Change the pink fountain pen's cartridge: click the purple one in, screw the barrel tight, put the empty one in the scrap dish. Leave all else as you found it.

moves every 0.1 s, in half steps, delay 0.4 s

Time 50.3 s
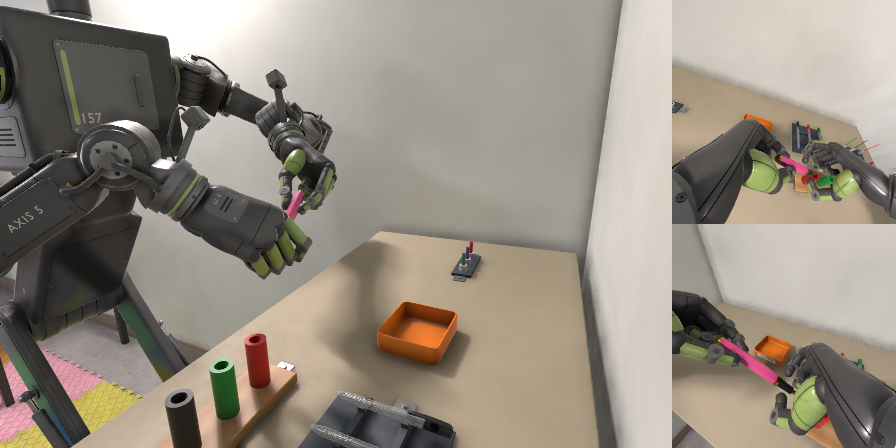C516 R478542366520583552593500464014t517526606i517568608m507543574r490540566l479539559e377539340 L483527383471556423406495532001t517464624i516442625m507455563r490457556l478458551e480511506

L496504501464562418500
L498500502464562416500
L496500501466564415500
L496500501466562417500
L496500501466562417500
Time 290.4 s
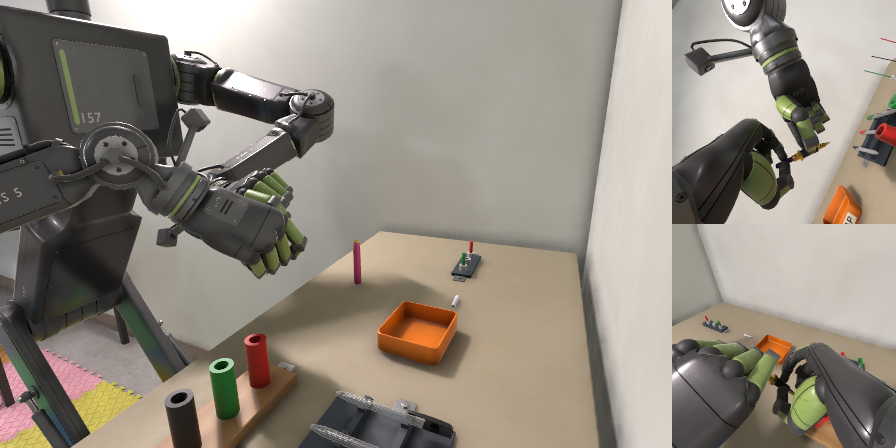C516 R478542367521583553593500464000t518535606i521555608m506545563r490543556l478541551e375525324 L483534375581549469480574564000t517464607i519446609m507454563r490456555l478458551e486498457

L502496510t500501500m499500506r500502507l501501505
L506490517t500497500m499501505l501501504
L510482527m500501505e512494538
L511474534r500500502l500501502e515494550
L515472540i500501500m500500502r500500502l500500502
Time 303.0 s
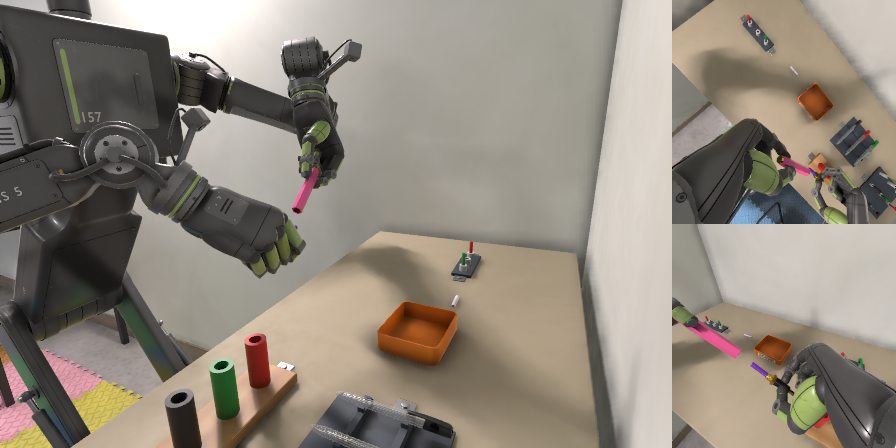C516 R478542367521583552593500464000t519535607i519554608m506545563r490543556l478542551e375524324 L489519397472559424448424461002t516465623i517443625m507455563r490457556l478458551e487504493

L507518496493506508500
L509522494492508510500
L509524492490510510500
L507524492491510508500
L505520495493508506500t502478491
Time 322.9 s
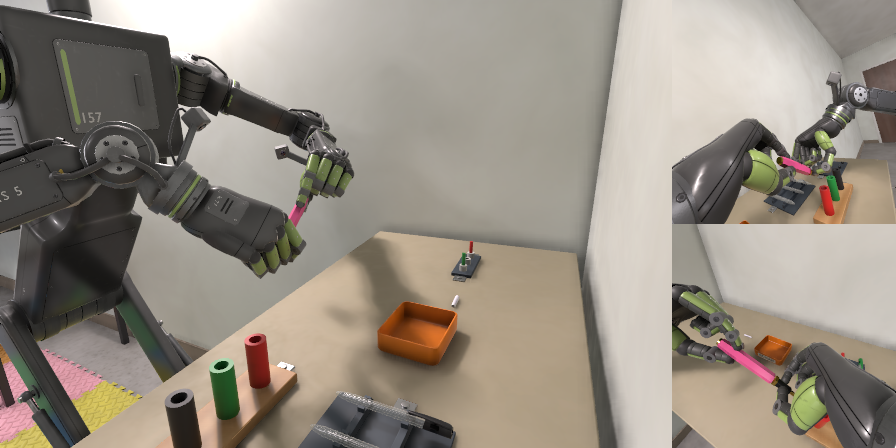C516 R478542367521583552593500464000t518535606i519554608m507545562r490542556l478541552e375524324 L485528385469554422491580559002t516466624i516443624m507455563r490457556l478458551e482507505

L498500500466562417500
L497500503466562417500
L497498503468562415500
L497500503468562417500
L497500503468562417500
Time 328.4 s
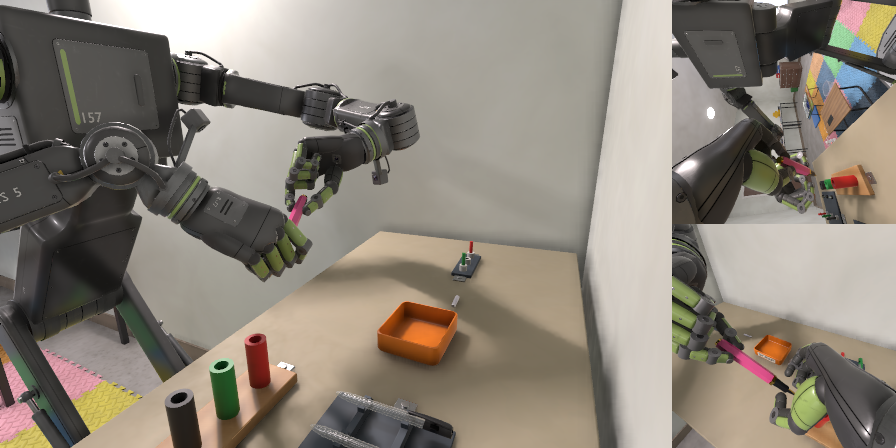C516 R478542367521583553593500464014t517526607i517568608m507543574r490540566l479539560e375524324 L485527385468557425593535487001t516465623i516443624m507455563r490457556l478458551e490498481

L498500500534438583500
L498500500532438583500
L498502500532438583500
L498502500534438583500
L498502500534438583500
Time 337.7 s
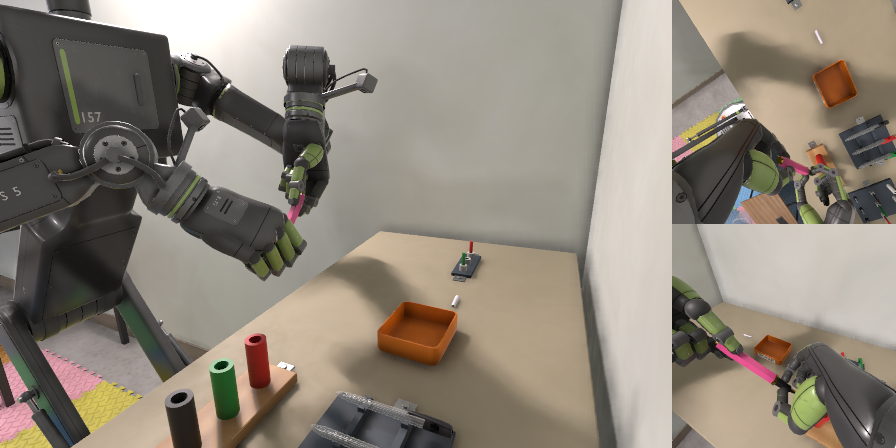C516 R478542366521583552593500464000t518534606i519556608m507543573r491540566l479539559e375524324 L484527385472558424479419446001t515465623i516442624m507455563r490457556l478458551e481517473

Rm500500497r500500497l500500498 L501502504471550431500
Rm500500497r500501497l501501498 L501500504469556421500
L500500502468560417500e491502584
Rm500500497r500501497l500501498 L500500502466560417500
L500500502466560417500
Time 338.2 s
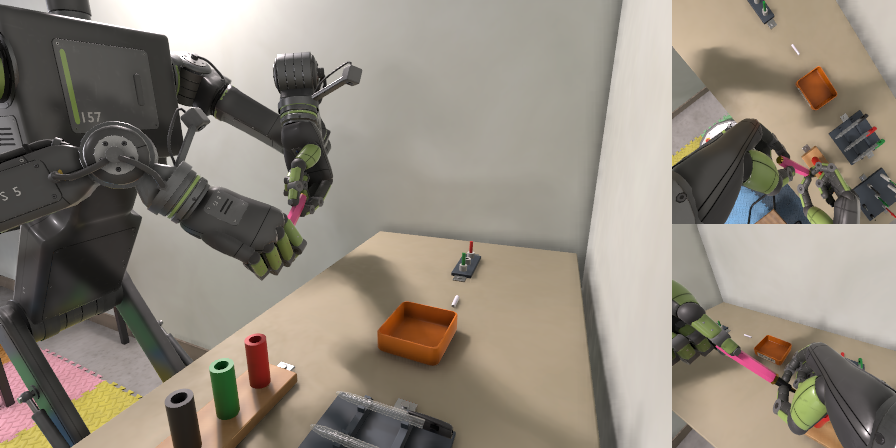C516 R478542367521583553593500464000t518536605i519555607m507543568r490540561l479539555e375524324 L484527385472557423445425464001t515465623i516442624m507455563r490457556l478458551e480518483

L500500502466560415500e483488581
Rm500501498r500501499l500501499 L500500502466562415500
L500500502466560417500
L502500502464560416500
Rm500501500r500501499l500500499 L500500502464562418500
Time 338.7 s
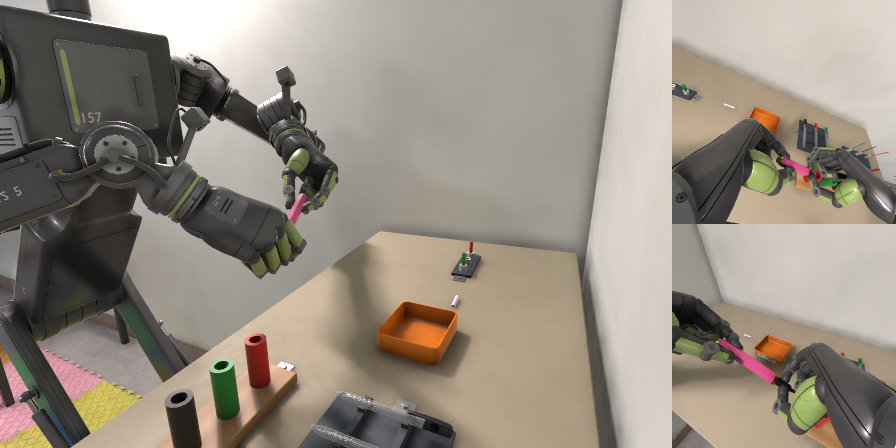C516 R478542367521583552593500464000t518536605i519555607m507543564r490541557l478541552e375524324 L484527385471556422405476518001t515465623i516442624m507455563r490457556l478458551e476519501

L500500502464562418500
L500500502464560418500e536460466
L500500500466562417500
L498500502468562417500t503478491
L498500502466562417500
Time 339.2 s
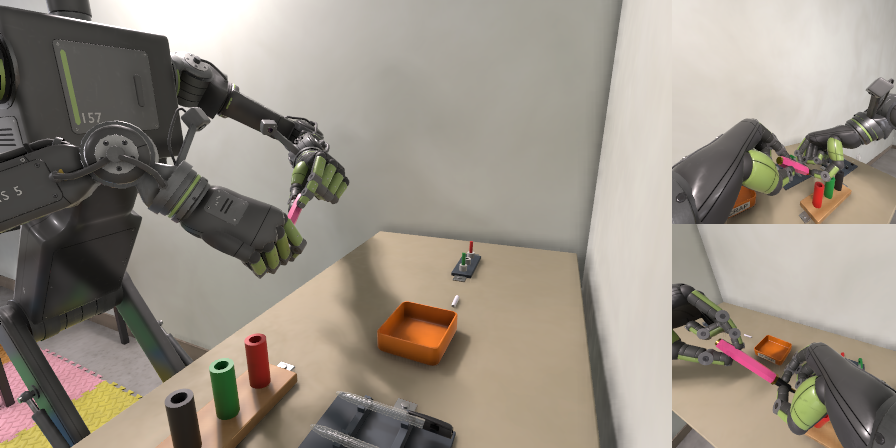C516 R478542367521583552593500464000t518536605i519555607m507545563r490542556l478542551e375524324 L484527385469555422443555561001t515465623i516442624m507455563r490457556l478458551e477512512

L498502500466562417500
L500500500468560419500
L498500502472556424500
L497500503474550434500
L497500503481538451500
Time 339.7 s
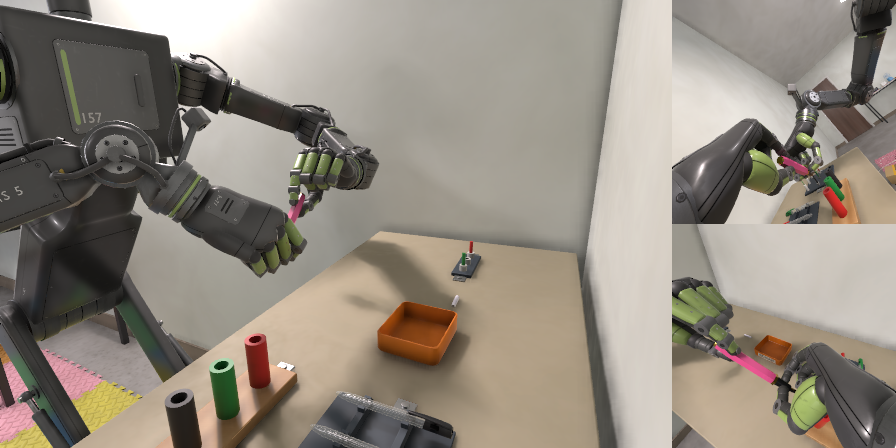C516 R478542367521583552593500464000t518536605i519555607m507545563r490543556l478541551e375524324 L484527385468555423542581541001t515465623i516442624m507455563r490457556l478458551e486504495

L498500502487526466500
L498500502491520475500
L498500502492516479500
L498500502492516479500
L498500502491516477500
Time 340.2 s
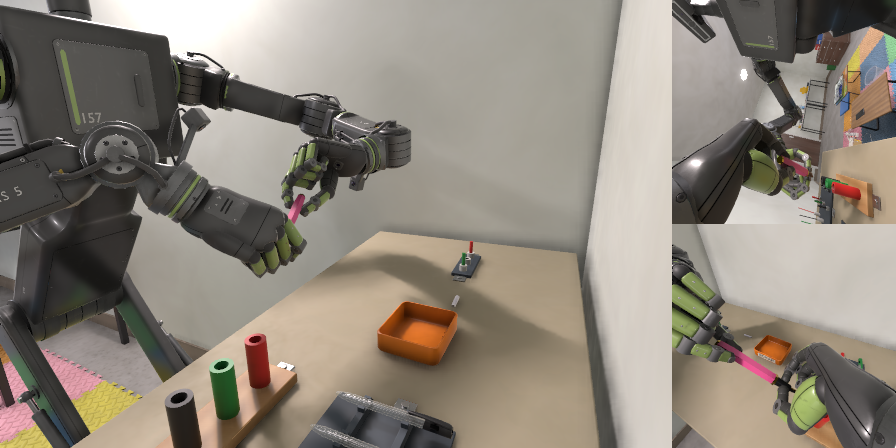C516 R478542367521583552593500464000t518536605i519555607m507545563r490543556l478541551e375524324 L484527385468557424590544495001t516465623i516442624m507455563r490457556l478458551e490498482

L498500502491516477500
L498500502491516477500
L498500502491516477500
L498500502491516477500
L498502502491516477500
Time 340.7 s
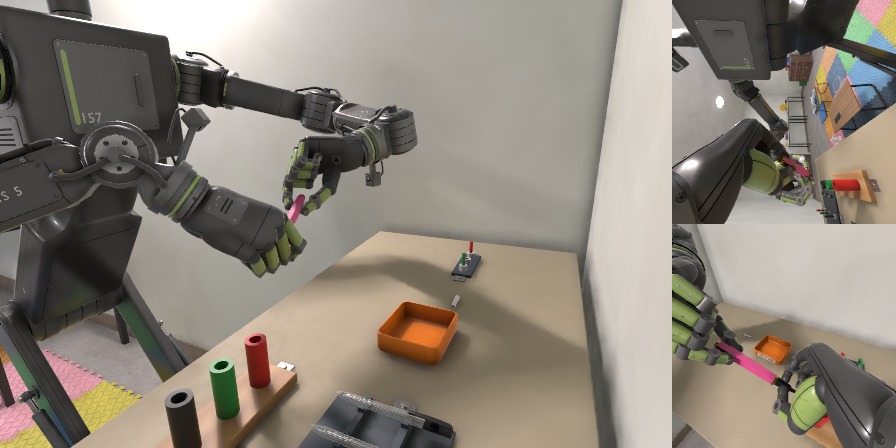C516 R478542367521583552593500464000t518536606i519555607m507545563r490543556l478541551e375524324 L484527385468557425595523478001t517465624i516442624m507455563r490457556l478458551e491495478

L498502502492516479500
L498500502492518479500t498478491
Rt502517490 L498500502493518477500
L499502504493516477500
L499502504491516477500
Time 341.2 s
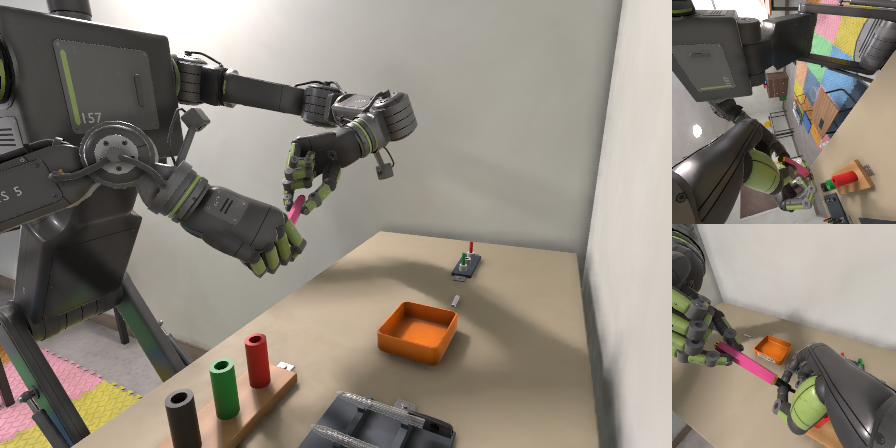C516 R478542367521583552593500464000t518535606i519555607m507545563r490543556l478541551e375524324 L484527385469558424593501463001t519465623i516442624m507455563r490457556l478458551e491492476

L499500504491516477500t496478491
L498500502491516477500
L498500502491516477500
L498500502492516479500
L498500502495510487500
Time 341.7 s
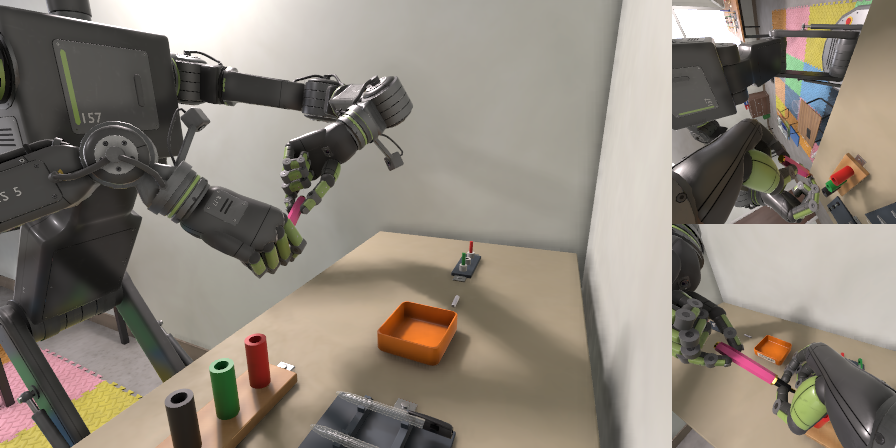C516 R478542367521583552593499464000t519535607i519555607m507545563r490543556l478541551e375524324 L484527385469558425584479450001t519465623i516442624m507455563r490457556l478458551e492489475

hold
Rt501518488i502486492 Lt495478491i504521491
hold
L501502504500502498500
L500502502496506491500
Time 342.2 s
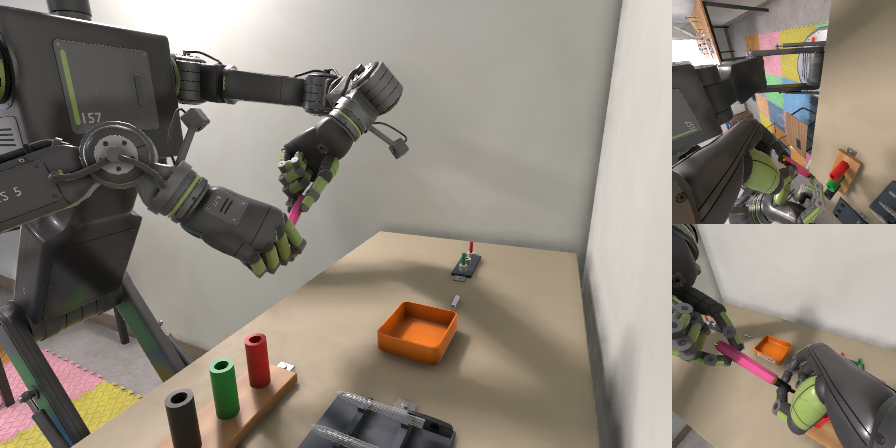C516 R478542367521583552593499464000t519534607i520554607m507545563r490543556l478541551e375524324 L484527385470559425573464442001t519465623i516442624m507455563r490457556l478458551e492487475

L498500502492512483500t494479491i504522490
L498500502492516479500
L498500502492516479500
L498502502492516479500
L499502504492516479500
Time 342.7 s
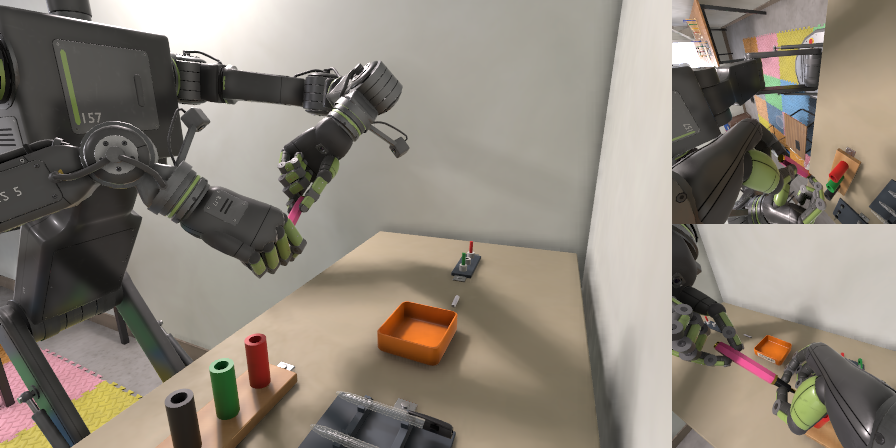C516 R478542367521583552593499464000t518534607i520554607m507545563r490543556l478541551e375524324 L484527385470559425570459441001t519465623i516442625m507455563r490457556l478458551e492486476

L498502502491514477500
Rt502519487 L498500502491514477500e503478503
L498500502493516479500
Rt502519486i502487494 L500500502493516479500
L500502502492514479500
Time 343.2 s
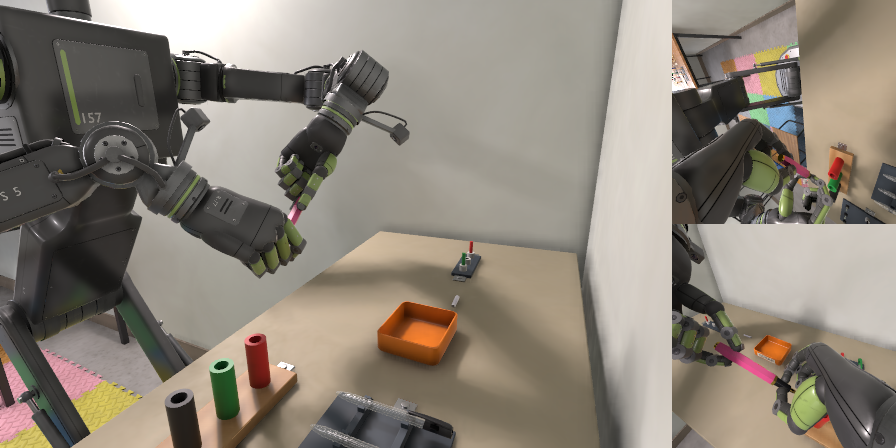C516 R478542367521583552593499464000t518534608i520554606m507545563r490543556l478541551e375524324 L484527385470558424551443436001t518464623i518442625m507455563r490457556l478458551e493484477

L499502504492514479500
Ri502488496 L499500504492516479500
L498500502492516479500
L498502502492516479500
L500502502492514479500
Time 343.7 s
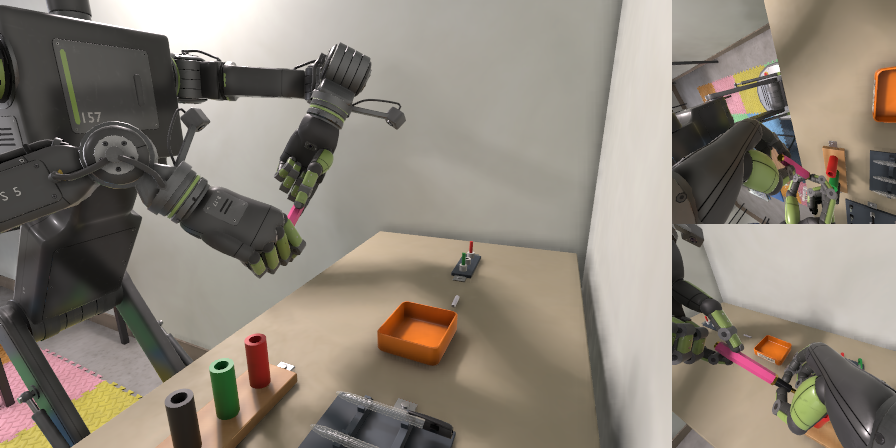C516 R478542367521583552593499464000t519534608i519553605m507545563r490543556l478541551e375524324 L484527385471558424530430435001t516464623i518441625m507455563r490457556l478458551e493481478

Rt502520484i502489496 L500502502495508487500
Lt499480492
L498500502
hold
Ri501490497 L498500502500498502500
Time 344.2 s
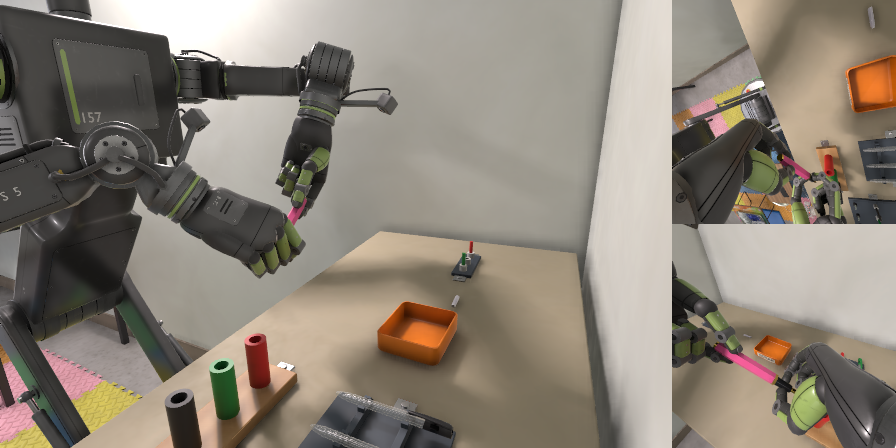C516 R478542367521583552593499464000t519534608i520553605m507545563r490543556l478541551e375524324 L484527385472558424508422438001t515464623i518441625m507455563r490457556l478458551e493480480

L498500502507490513500
L498502502512480528500
L498502500516472537500
L500502500516472537500
L498500500509482523500
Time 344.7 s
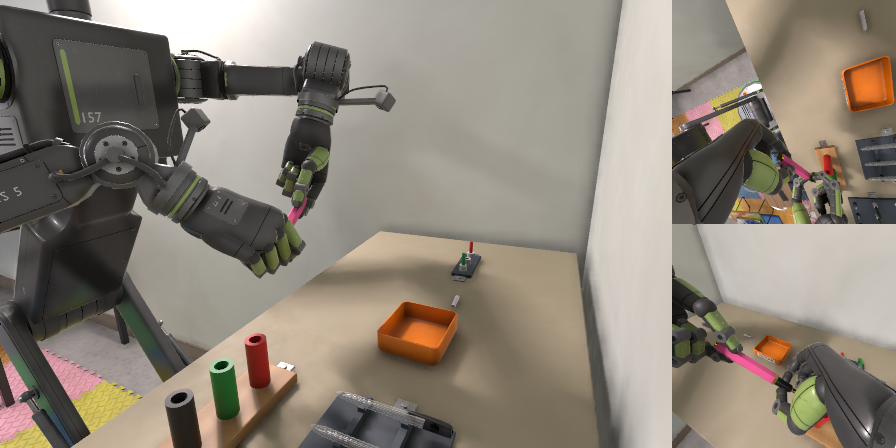C516 R478542367521583552593499464000t519534607i521553606m507545563r490543556l478541551e375524324 L484527385472558424510423437001t516464623i518441625m507455563r490457556l478458551e493480480

Ri498488494 Lt502480492
Rt500514493i500485489
Ri501485489 Lt507481493
Ri502485489
Rt501508497i501493494m500500502r500499502l501500501 Lt509481492
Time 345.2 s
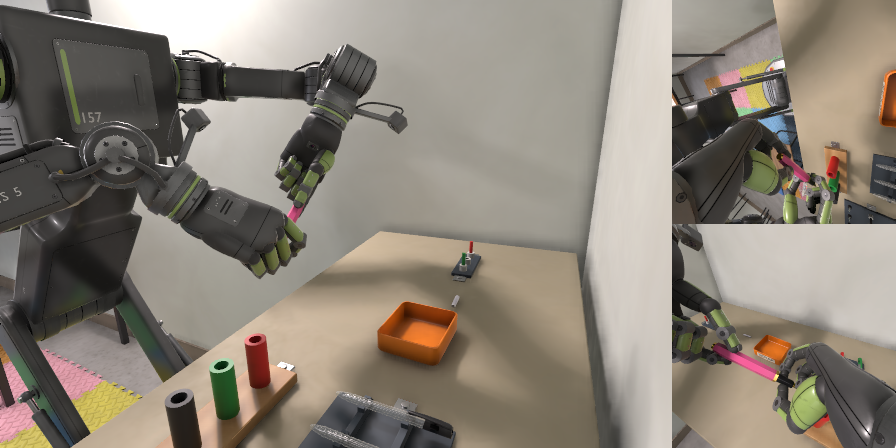C516 R478542367521583552593500464000t519541603i522551607m507546562r490543556l478541551e375524324 L484527385471559424542437435000t510463622i519442625m507455563r490457556l478458551e493483477

Rt500496501i499507499m500498506r500498507l501498506
Rt499487502i498518500m499499508r500498506l501498505
Rt499487501i497518500m499499510l501498507
Rt499488501i497514499m500500509r500500502l500499504 Lt509481492
Ri499505500m500500504r500500502l500500503
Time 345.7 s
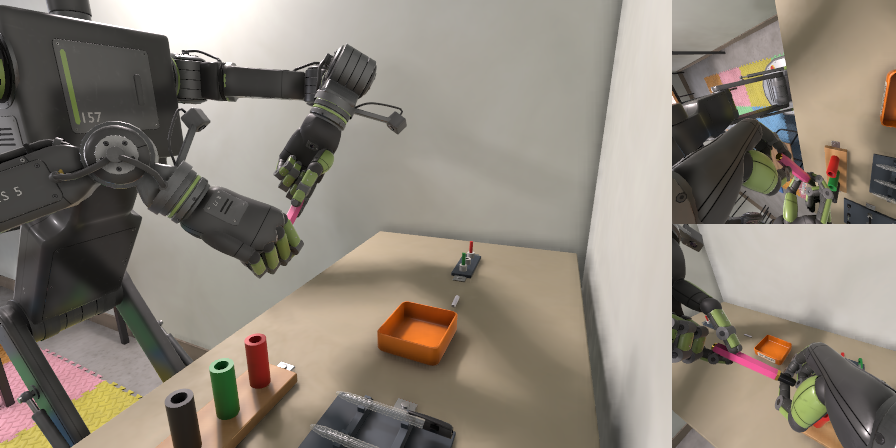C516 R478542367521583552593500464000t518541605i520550608m507546563r490542557l478541551e375524324 L484527385471558424542436435000t511463623i519442625m507455563r490457556l478458551e493483477

Ri499500500m500500501r500500502
Ri500498500r500500502
Ri500499500r500500502
hold
hold
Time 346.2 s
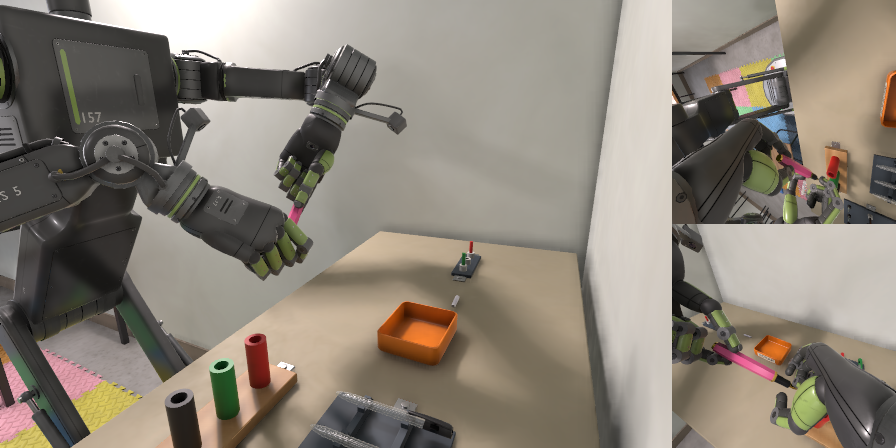C516 R478542366521583552593500464016t517526606i517570607m506544575r490540563l479539559e375524324 L484527385471559424542437435001t515464623i519442625m507455563r490457556l478458551e493483477

hold
hold
hold
hold
L500502500500502502500
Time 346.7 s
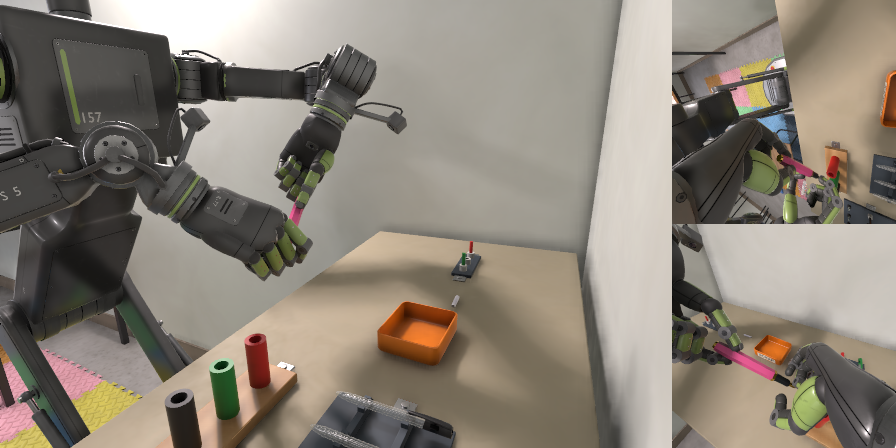C516 R478542367521583552593500464017t517525606i517569607m506544574r490540566l479539560e375524324 L484527385471559424542437435001t517464623i519442625m507455563r490457556l478458551e493483477

L500504498503504503500
L499506494503508505500
L499506494503510505500
L499506494503508503500
L499504496503506503500
Lt505480492
hold
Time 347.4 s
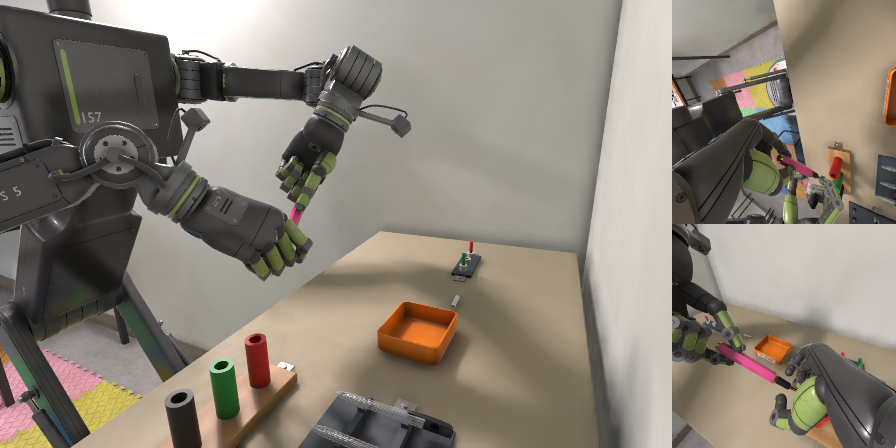C516 R478542366521583552593500464017t517525606i517569607m506544574r490540566l479539560e375524324 L484528384465559427540439431001t517464623i519442625m507455563r490457556l478458551e493483474

hold
hold
hold
hold
L498500500
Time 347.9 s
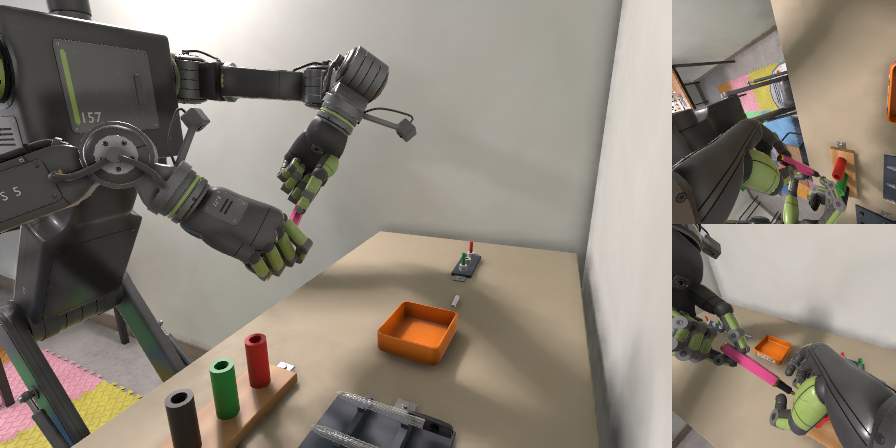C516 R478542367521583552593500464017t517525606i517569607m506544574r490540566l479539560e375524324 L484528383462560429539441430001t519465623i519442625m507455563r490457556l478458551e492483471

L498498500
L498496498
L498496498
Lt501480492
hold
hold
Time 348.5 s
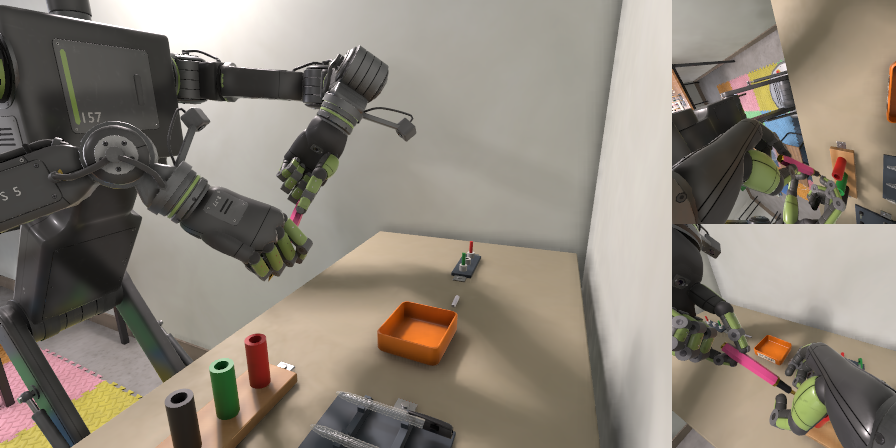C516 R478542367521583552593500464017t517525606i517569607m506544574r490540566l479539560e375524324 L484528383462560429540441430001t520465623i519442625m507455563r490457556l478458551e492483471

hold
hold
L497502503
hold
hold
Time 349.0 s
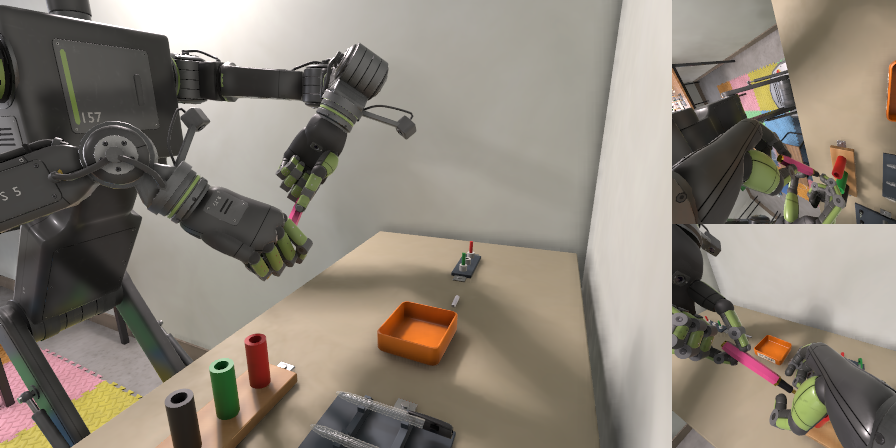C516 R478542367521583552593500464017t517525606i517569607m506544574r490540566l479539560e375524324 L484527383462560429539441430001t519465623i519442625m507455563r490457556l478458551e492483471

hold
Rt501505500i501495500
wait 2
Ri500495500 Li502523489
Rt500501500
Rt500502500i500495500
Rt500503500i501495500 Lt500480492i504521490
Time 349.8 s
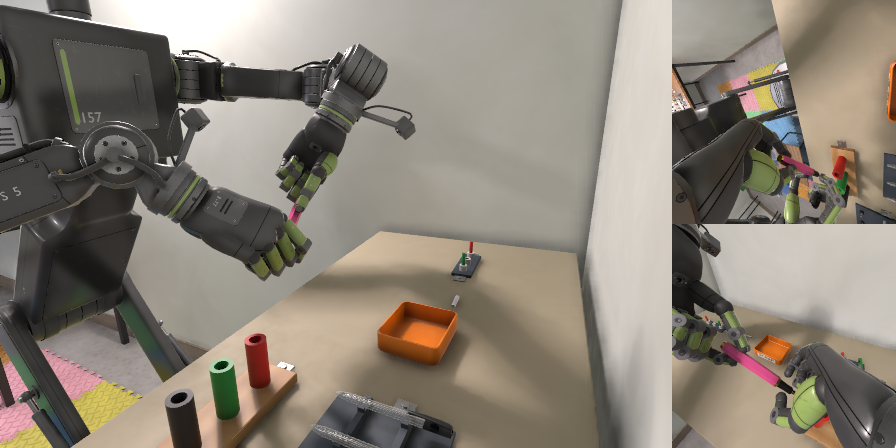C516 R478542366521583552593500464011t517529606i518565607m506544574r490540566l479539560e375524324 L483527383462560429539441430001t519465623i519442625m507455563r490457556l478458551e492483471

Rt500504500i501495500
Ri501495500
Rt500503500i500495500
Rt500501500i500498500 Li502522489
Rt500502498i500497498m500500499l500500499
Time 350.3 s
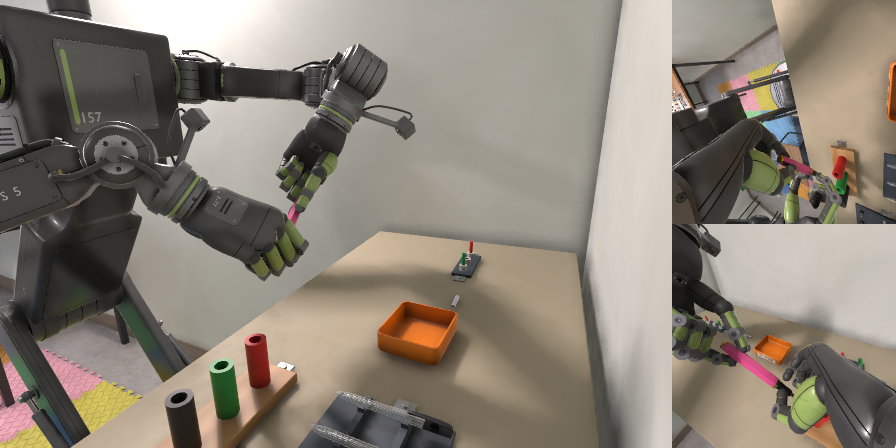C516 R478542367521583552593500464004t518532607i518558608m506544574r490540566l479539560e375524324 L483527383462560429539441430001t520465623i517442625m507455563r490457556l478458551e492483471

Rt500506496i501494496m500500497r500500497l500500497
Rt501509494i502492494l501500497
Rt501509495m500500497r500500497
Rt501510495i502490494m500500497r500500497l501501498
Rm500500497l500500498 Lt499480492i504521490
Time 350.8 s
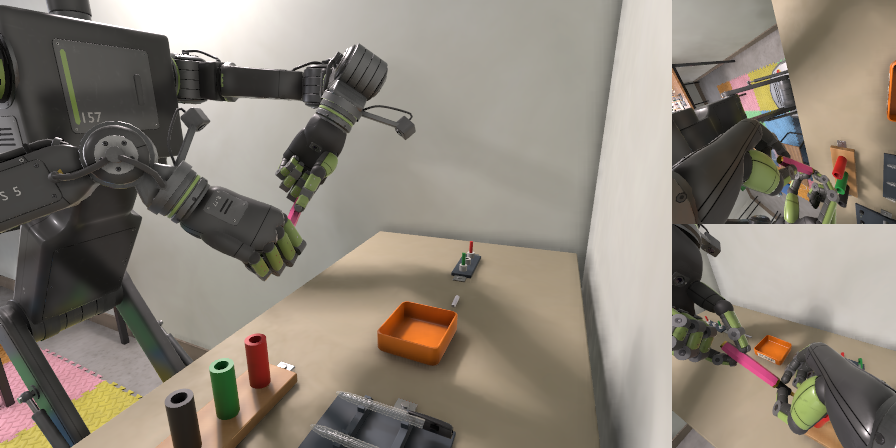C516 R478542367521583552593500464001t518534607i519555608m506544573r490540566l479539559e375524324 L483527383462560429539441430001t519465623i516443624m507455563r490457556l478458551e492483471

Rm500500497r500500497l500500498
Rm500500497r500500497l500500498
Rt500505497i501495497m500500499r500500499l500501499
Rt500500499i500500501m500500502r500500502l500500501
Rt500498500i500502500r500500502
